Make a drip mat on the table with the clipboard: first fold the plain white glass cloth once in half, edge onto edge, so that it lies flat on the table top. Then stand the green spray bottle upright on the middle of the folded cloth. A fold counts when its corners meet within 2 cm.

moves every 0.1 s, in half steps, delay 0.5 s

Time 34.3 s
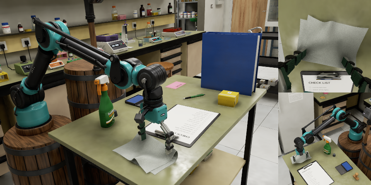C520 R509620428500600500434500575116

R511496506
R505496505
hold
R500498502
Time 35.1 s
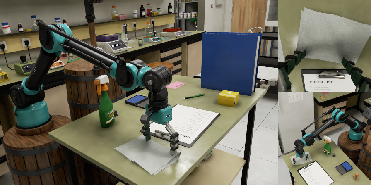C520 R513621430500600500434500575116

R510500502
R506502501
R502504500
R500506502
hold
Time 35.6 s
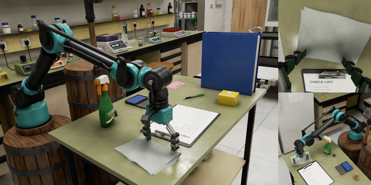C520 R514621430500600500434500575116

hold
hold
R500478502
R500452502500500500497
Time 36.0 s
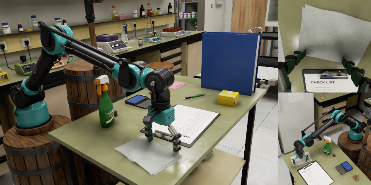C520 R515623430500600500434500575116

R497426506
R495412513500498502475
R489412535497492504500
R483418556495488503460
